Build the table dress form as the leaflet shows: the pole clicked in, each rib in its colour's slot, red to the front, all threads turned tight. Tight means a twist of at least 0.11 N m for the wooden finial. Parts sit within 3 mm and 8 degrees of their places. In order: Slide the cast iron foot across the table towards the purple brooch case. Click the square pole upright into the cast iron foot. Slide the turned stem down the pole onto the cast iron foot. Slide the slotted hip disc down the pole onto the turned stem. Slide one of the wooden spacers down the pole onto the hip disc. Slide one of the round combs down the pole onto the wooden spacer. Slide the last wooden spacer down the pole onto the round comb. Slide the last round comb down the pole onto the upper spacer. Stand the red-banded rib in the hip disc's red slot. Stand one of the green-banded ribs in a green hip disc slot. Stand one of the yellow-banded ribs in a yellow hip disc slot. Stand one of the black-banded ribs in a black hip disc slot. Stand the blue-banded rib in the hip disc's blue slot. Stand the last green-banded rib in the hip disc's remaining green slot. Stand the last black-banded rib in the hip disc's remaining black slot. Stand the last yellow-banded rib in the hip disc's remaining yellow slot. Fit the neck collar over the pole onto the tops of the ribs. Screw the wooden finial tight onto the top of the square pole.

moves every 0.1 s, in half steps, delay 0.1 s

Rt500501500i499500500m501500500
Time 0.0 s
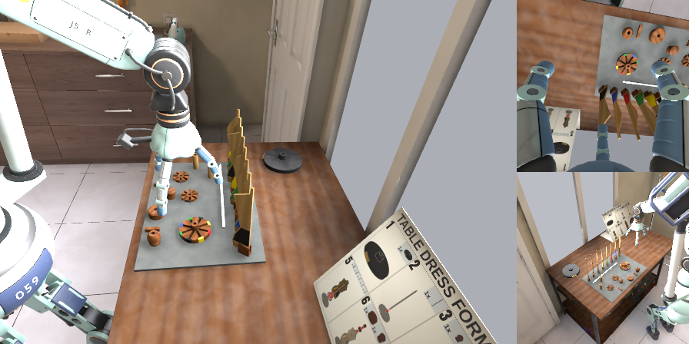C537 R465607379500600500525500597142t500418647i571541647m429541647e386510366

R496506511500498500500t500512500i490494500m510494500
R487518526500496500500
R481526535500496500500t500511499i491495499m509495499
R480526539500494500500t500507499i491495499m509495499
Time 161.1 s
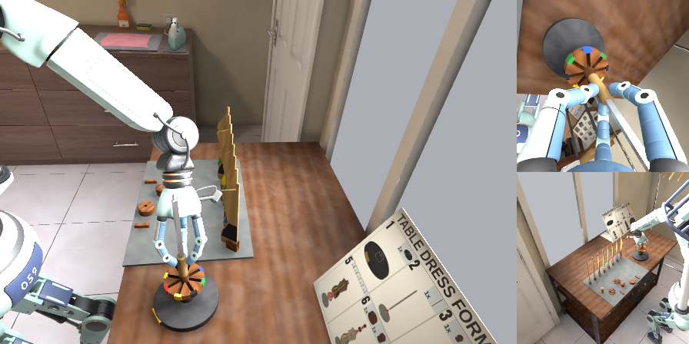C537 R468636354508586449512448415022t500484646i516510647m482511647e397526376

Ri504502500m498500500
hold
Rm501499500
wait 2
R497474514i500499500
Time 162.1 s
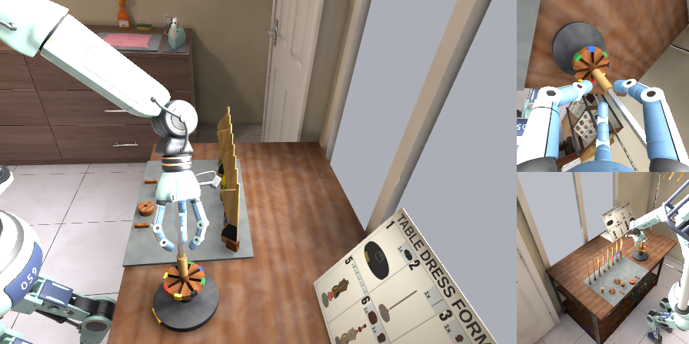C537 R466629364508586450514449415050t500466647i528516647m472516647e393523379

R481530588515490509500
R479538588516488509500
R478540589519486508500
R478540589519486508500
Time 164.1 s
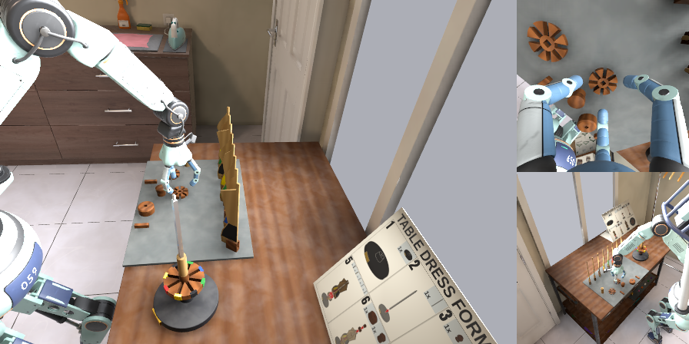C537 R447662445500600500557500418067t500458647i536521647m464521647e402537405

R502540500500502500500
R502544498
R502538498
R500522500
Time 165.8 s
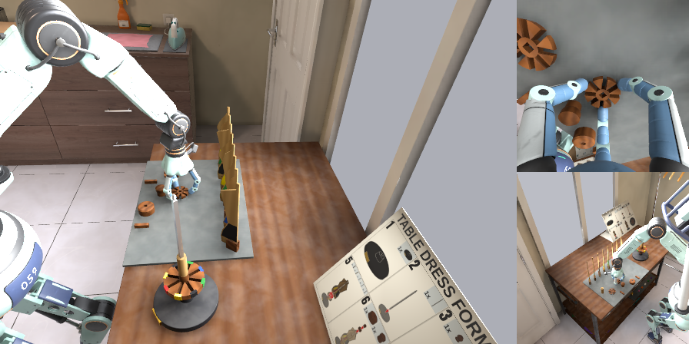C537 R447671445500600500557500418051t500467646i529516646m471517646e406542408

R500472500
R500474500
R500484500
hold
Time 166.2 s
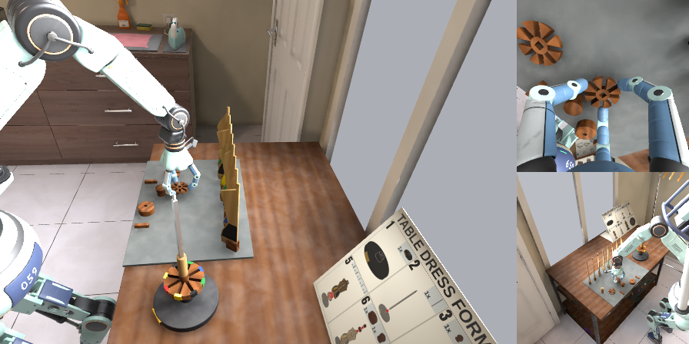C537 R447665445500600500557500418050t500467646i529516646m471517646e403539406

hold
R500462500
R501424496500502500500
R505412473500510500500
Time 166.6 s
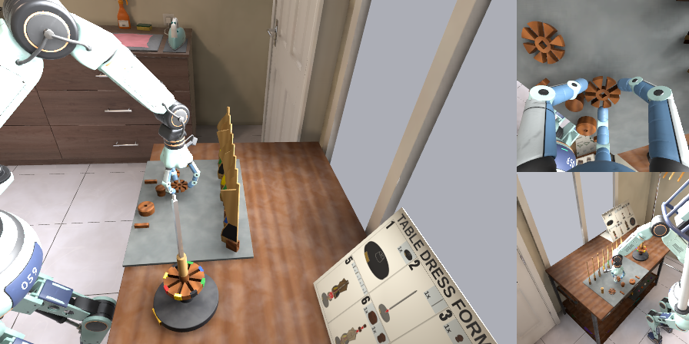C537 R447662446500600500557500418050t500467646i529516646m471517646e402537405

R512416447500520500500
R515420434500526502500
R516420430500526502500
R516424432500526500500
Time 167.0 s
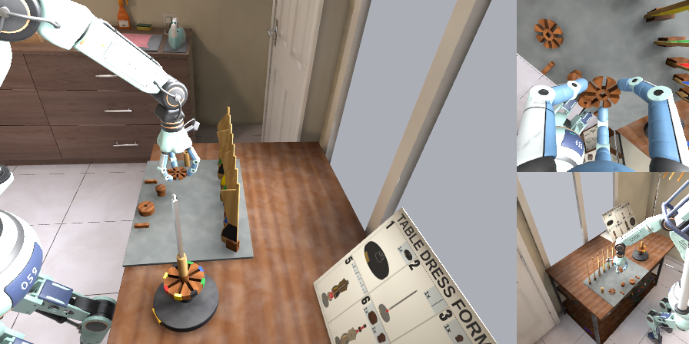C537 R449643436500600500545500411050t500467646i528516646m471517646e394527394

R516424430500528500500
R516424430498528502500
R518422428498528502500
R518422428498526500500
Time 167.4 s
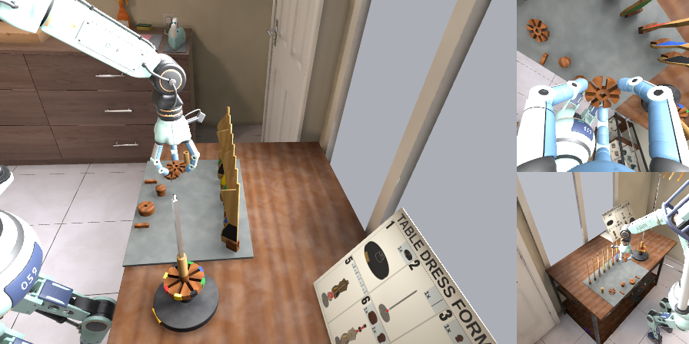C537 R453623418500600500523500403050t500467646i528516646m471517646e384519382

R516422430498526500500
R516422430500528502500
R516424430500528502500
R518422428498526500500
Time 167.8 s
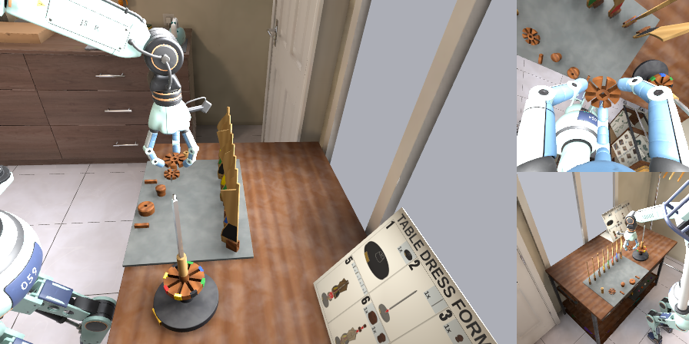C537 R457606403500600501503501400050t500467646i528516646m471517646e378516376

R516422428498526500500t500504500i494498499m505496499
R516426428498528502500
R519430422498528502500
R521446414498528500500
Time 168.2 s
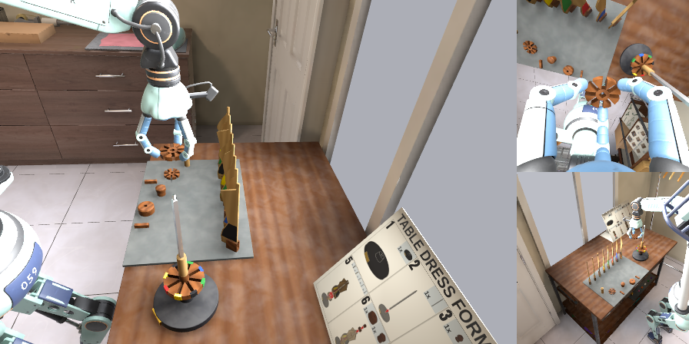C537 R460589387500600501482501402050t500467646i528517646m471516646e376515373

R521462404498530500500
R522480400498528502500
R524494401498526500500
R522512411498524500500
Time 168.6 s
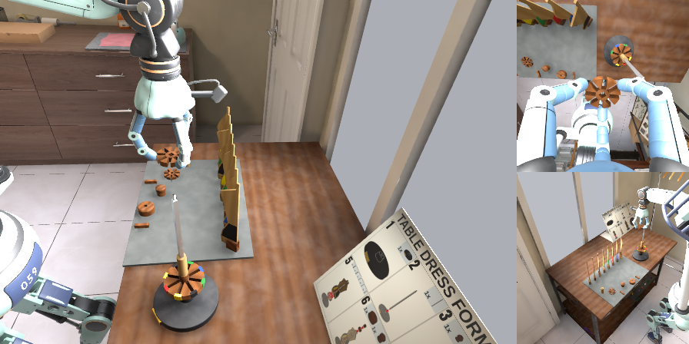C537 R465582366500600500461500408050t500467646i528517646m470516646e379517370

R517522426498520500500
R511516457i496497498m506498498
hold
R500500500500500500500
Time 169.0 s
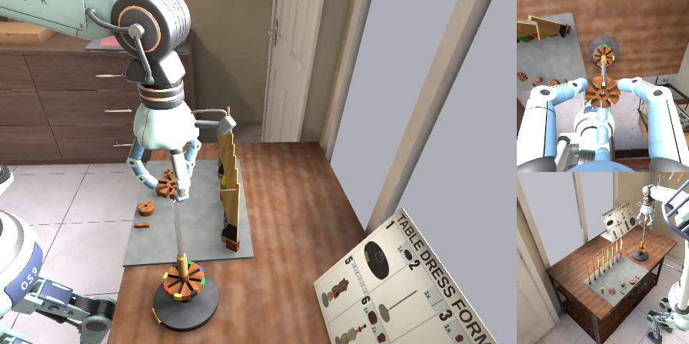C537 R468585353500600500451500413050t500467646i528517646m471517646e383518367

hold
R500502500
hold
R498508500500502500500
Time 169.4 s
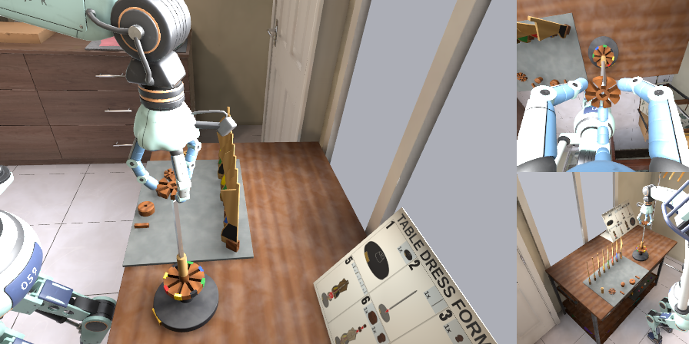C537 R468585353500600500451500413050t500467646i528516646m471517646e383518367

R496518499500504498500
R498520500
R500518500
R500518500
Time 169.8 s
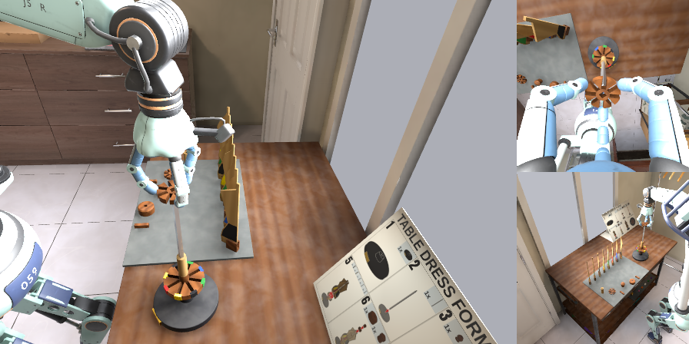C537 R468588353501600501449501414050t500467646i528516646m471517646e382518367

R500518500
R500516500
R500516498
R500510500m504496499
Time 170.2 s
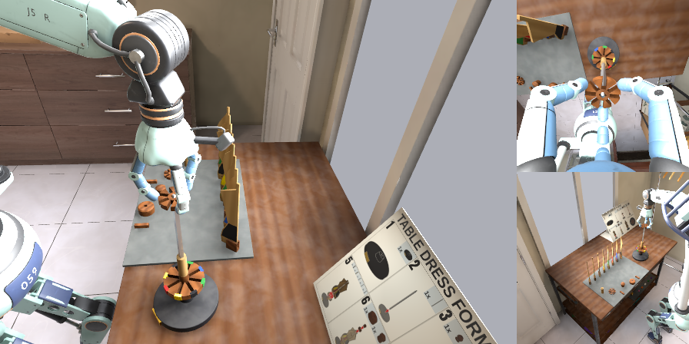C537 R468592353501600501449501414050t500467646i528516646m471517646e383518367

R500504500
hold
hold
R502512502491500506500
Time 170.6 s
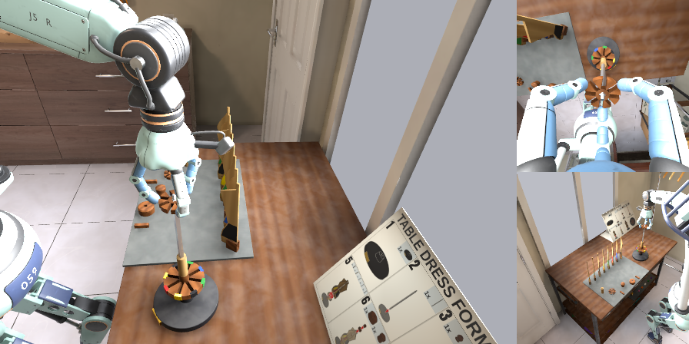C537 R468593353501600501449501414050t500467647i528516646m471516646e383518367

R502526502481500513500t500503499i497498500m504498500
R503530505475500515500
R503528505472500517500
R501530504470500517500t500503499i497499499m503499499
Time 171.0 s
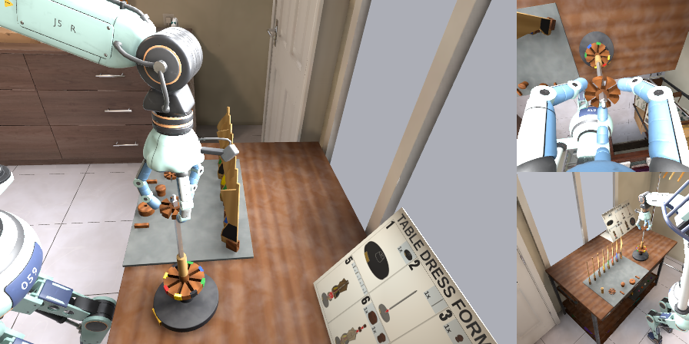C537 R468598353492599486450483415051t500466646i528516646m471517647e390521369

R501532504470498517500
R502532502472498519500i498499499
R502534502472500517500
R502548502480500510500t500501500
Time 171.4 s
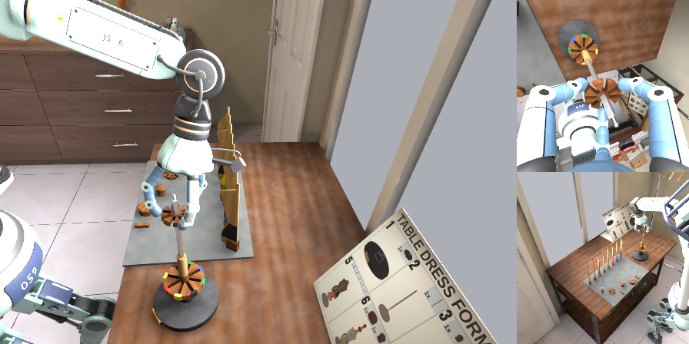C537 R468604353480592467454462420050t500468646i529517646m471517646e396525372

R502564502489500506500
R500580500
R500588500
R500578500
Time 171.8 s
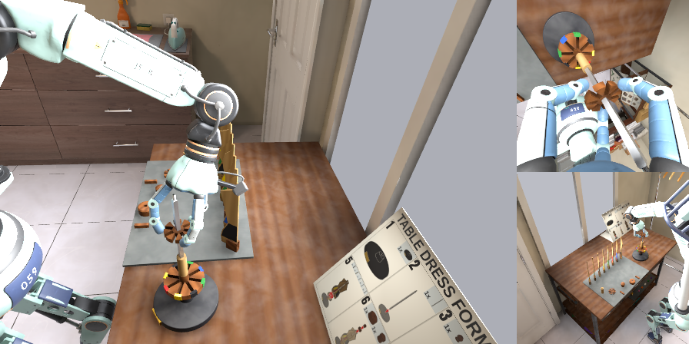C537 R468620353475587458456451425050t500469646i529517646m471517646e405531374

R502564502
R500544502
R500526500
hold
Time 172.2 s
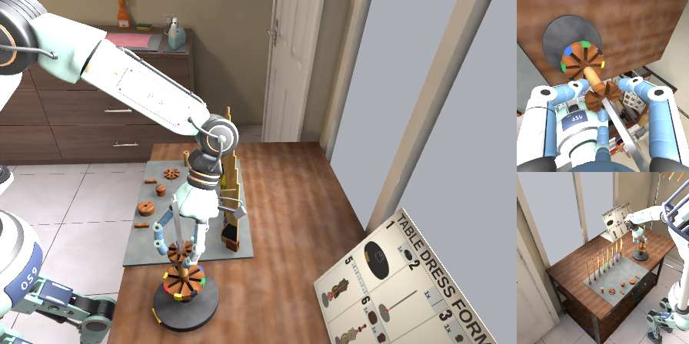C537 R468632353475587458456451425050t500469646i529517646m471517646e408534374

hold
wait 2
Rt500498500i499500500m500499500
Rt500492501i505503501m495503501
Rt500487501i510506501m490505501
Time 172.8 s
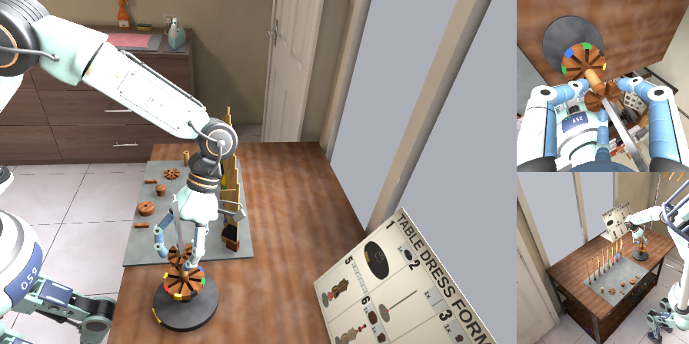C537 R468633353475587458456451425052t500466646i529517646m470517646e409535374

Rt500488500i511506500m490506500
Rt500492500
Ri504502500
hold
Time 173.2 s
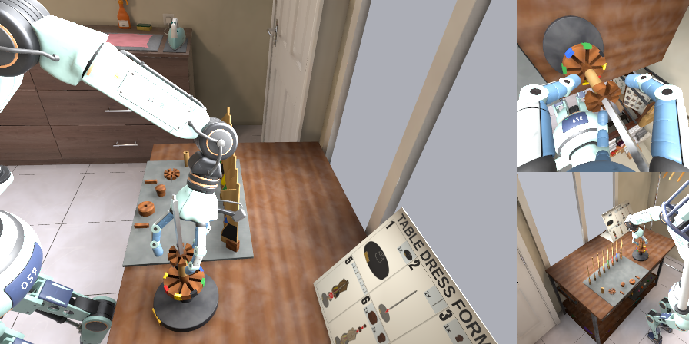C537 R468633353475587458456451425075t500455646i539523646m461523647e409535374

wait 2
R511478518
R523456539t500506500i495497500m505497500
R532458563502498500500t500512500i490494500m510494500
R533472582504494503500t500512500i490494500m510494500
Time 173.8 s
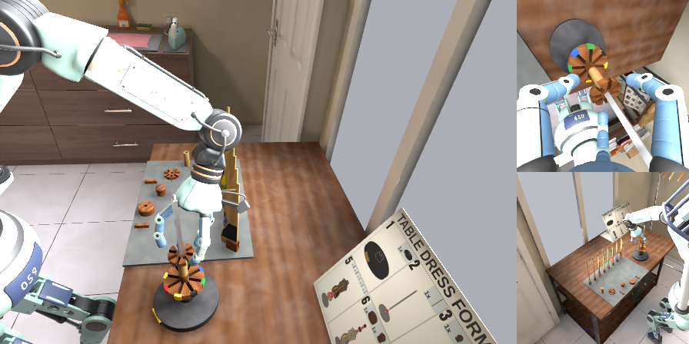C537 R471628357476587458456451425075t500455647i540523647m461523646e409535376

R512476594507484504500t500512500i489494500m510494500
R488474600513474505500t500512500i489494500m510494500
R474470601517470505500t500501500i498499500m502499500
R472472600519470508500t500504499i495497499m505497499
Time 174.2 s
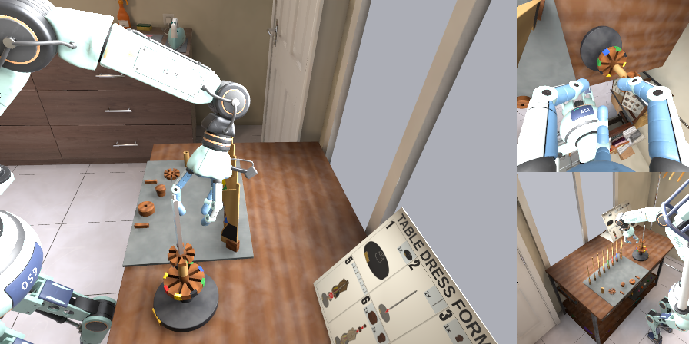C537 R473622377478589460466455417046t500470647i527516647m472516647e408535383

R474478601519468508500t500503500i496497500m504498500
R476488601519468506500t500505500i496497500
R474504601519468506500i497498500m503498500
R474520599518466503500t500503499i495498499m504498499
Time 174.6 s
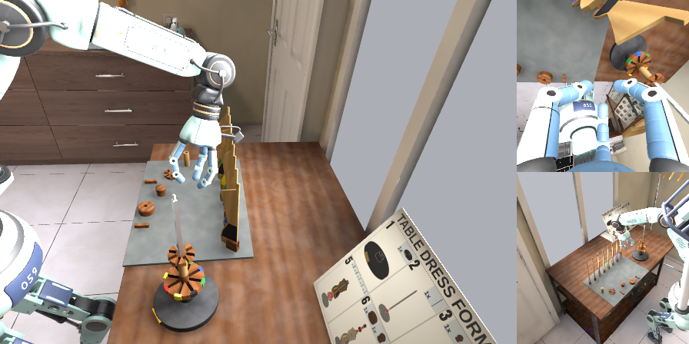C537 R467618402483593469493467406035t500475647i522512647m478513647e402531390

R477532597516466503500t500501500i499500500m501500500
R475540597516468503500m501500500
R475544595516468501500
R475544593516468501500t500499500
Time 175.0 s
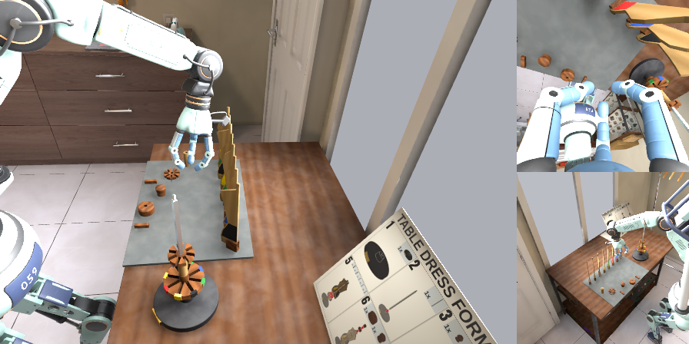C537 R461625424488596476519478404031t500477646i520512646m480512646e400533397

R477542593516468501500
R477544595516466501500
R477542595516466501500
R475542593515468499500
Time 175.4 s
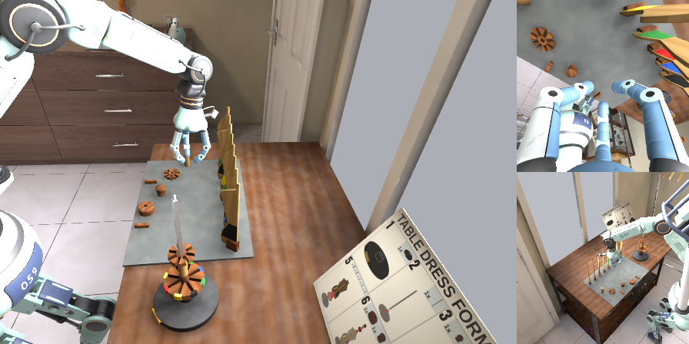C537 R456635445492598484543488410032t500476646i520512646m480512646e401537406

R475544595515466497500
R477542595513466496500
R477544595513466496500
R477544593513466496500
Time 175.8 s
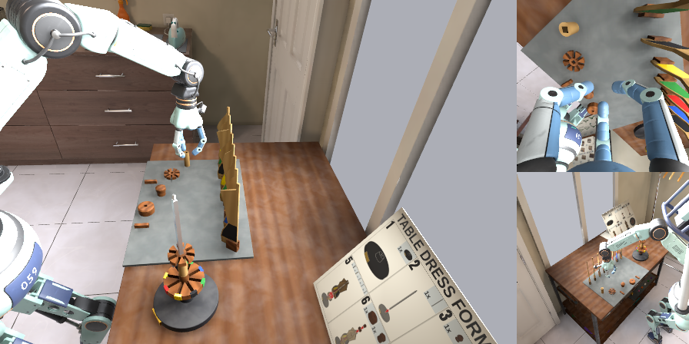C537 R451643463496599491562495421032t500476646i521512646m480512646e401541413

R476540589513468496500
R481534578513472496500
R489522547509484498500
hold
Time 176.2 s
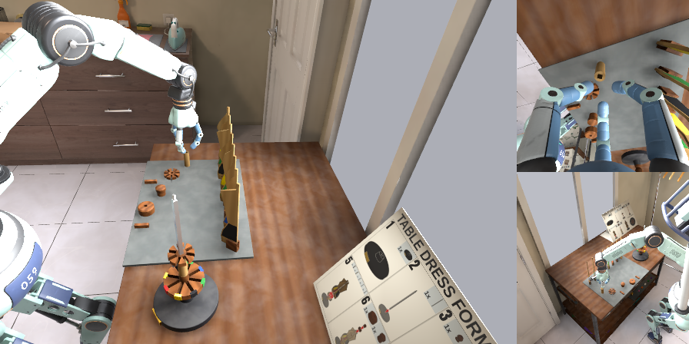C537 R446652483500600498578499438032t500476646i521512646m480512646e400548423

hold
hold
R502518500
R504536501
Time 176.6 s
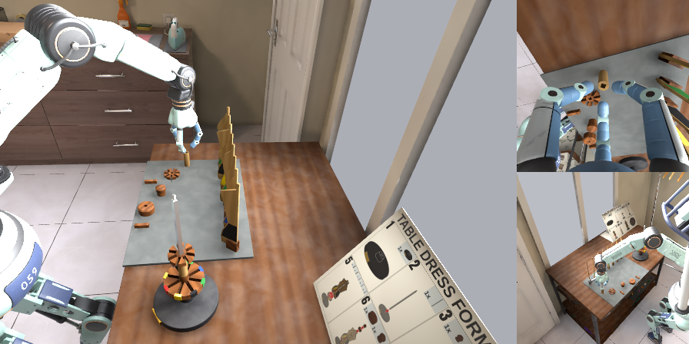C537 R446653485500600500580500439032t500476646i521512646m480512646e400549424

R504538501
R502532498
R500518498
R500506500
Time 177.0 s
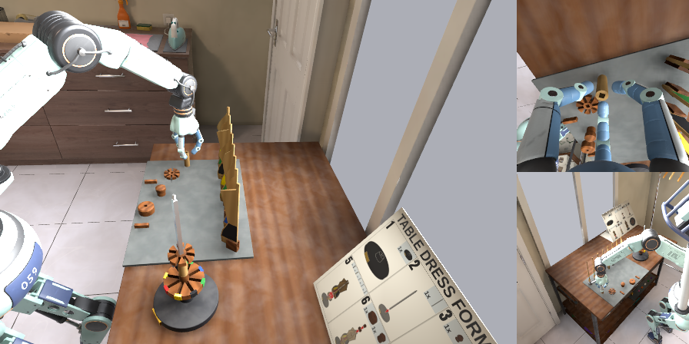C537 R446660485500600500580500439032t500476646i521512646m480512646e402553425

hold
hold
Rt500505500i496498500m503498500
hold
Ri496497500m504498500
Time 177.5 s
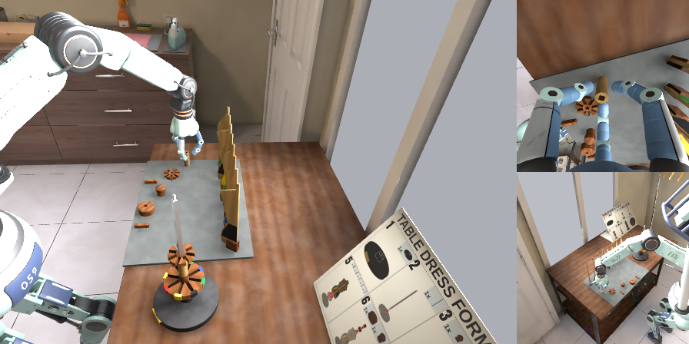C537 R446661485500600500580500439029t500478646i519511647m481512646e402553425

Rt500505500i496497500m504498500
Rt500505500i496497500m504498500
Ri496498500m504497500
Rt500505500i495498500m504497500
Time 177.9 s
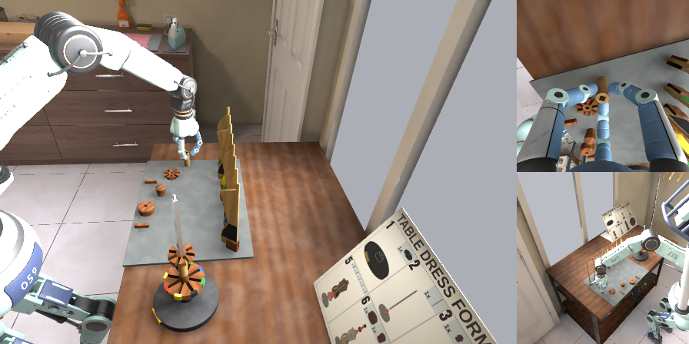C537 R446661485500600500580500439018t500484647i515508647m485509646e402553425

Rt500501499i497499499m502499499
Rt500505497i494496496m506497496
Rt500505497i493496496m507496496
hold
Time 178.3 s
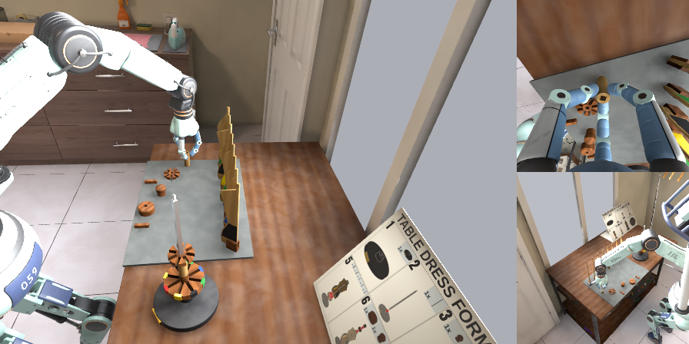C537 R446661485500600500580500439016t500485646i513507647m486509646e402553425

hold
R500460500
R502422492
R505414462500504500500
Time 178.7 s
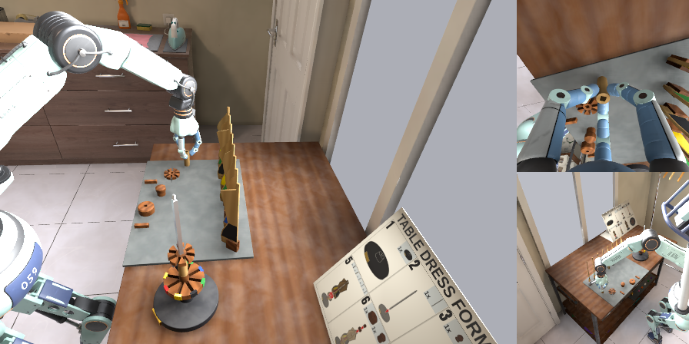C537 R447655485500600500580500439015t500485646i513507646m486509646e400548423

R511426433500508500500
R514432417500508500500
R513434413498510502500
R514434411498510502500
